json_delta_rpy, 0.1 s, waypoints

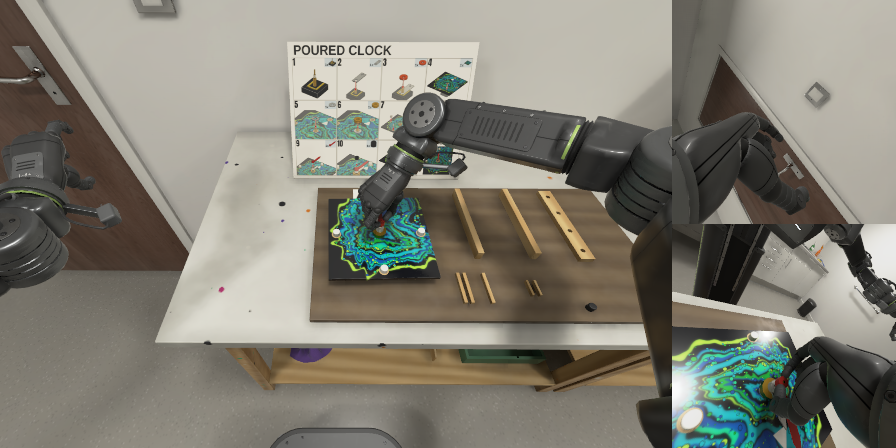R 487 -83 70, 0 0 -100, -64 77 0, 4, tips 14 27 91, 15 49 91, 6 38 53, -9 35 48, -18 35 43. L 506 406 216, 77 27 -57, -54 -20 -82, 45, tips 13 0 102, 13 -79 103, 5 -37 62, -8 -34 55, -18 -33 51. Base. Head 0 50. Camera 130 1 498, 64 0 -77, 0 -100 0

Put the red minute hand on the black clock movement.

{"right": {"position": {"x": 0.0, "y": -0.1, "z": -4.4}, "rotation": {"roll": -0.1, "pitch": -0.2, "yaw": -0.5}, "grip": 0.00, "thumb": {"thumb_x": 0.3, "thumb_y": 4.3, "thumb_z": -1.2}, "index": {"index_x": 0.9, "index_y": -4.9, "index_z": -2.8}, "middle": {"middle_x": 0.0, "middle_y": 0.0, "middle_z": -0.1}, "ring": {"ring_x": 0.8, "ring_y": -0.7, "ring_z": 0.6}, "little": {"little_x": 0.5, "little_y": -0.9, "little_z": 0.9}}, "left": {"position": {"x": 0.1, "y": -0.2, "z": 0.0}, "rotation": {"roll": 0.0, "pitch": 0.3, "yaw": 0.0}, "thumb": {"thumb_x": 0.5, "thumb_y": -0.8, "thumb_z": 0.1}, "index": {"index_x": 1.0, "index_y": 0.4, "index_z": -0.1}, "middle": {"middle_x": 0.1, "middle_y": 0.1, "middle_z": 0.6}, "ring": {"ring_x": 0.0, "ring_y": 0.2, "ring_z": 0.3}, "little": {"little_x": 0.2, "little_y": 0.2, "little_z": -0.3}}, "base": {"forward": 0.0, "left": -0.1, "turn_left": 0.0}, "head": {"pan": 0.4, "tilt": -0.9}}
